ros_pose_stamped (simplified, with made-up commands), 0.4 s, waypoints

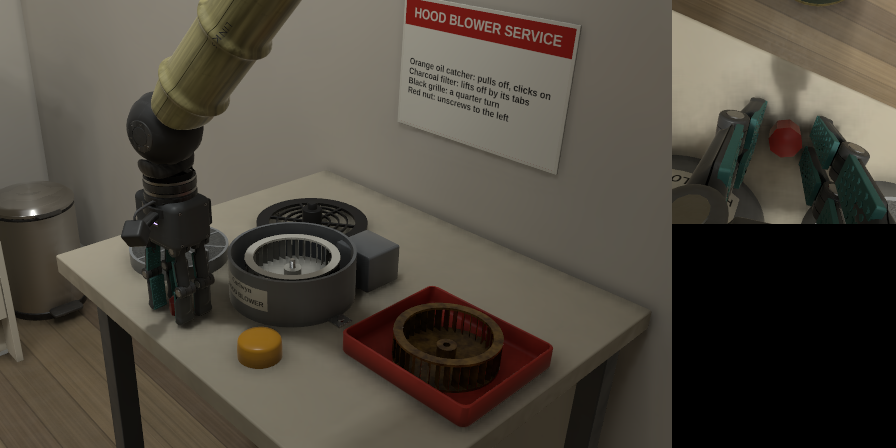R 594 -81 22, 0 0 -100, 16 99 0, 42. Camera 3 -684 532, 76 47 -44, 54 -84 2
pose: {position: {x: 0.5944, y: -0.0809, z: 0.0221}, orientation: {x: -0.078, y: -0.997, z: 0.001, w: 0.000}}
gripper: {position: 0.0423}

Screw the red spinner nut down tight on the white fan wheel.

pose: {position: {x: 0.5936, y: -0.0809, z: 0.0224}, orientation: {x: -0.078, y: -0.997, z: 0.001, w: -0.001}}
gripper: {position: 0.0133}
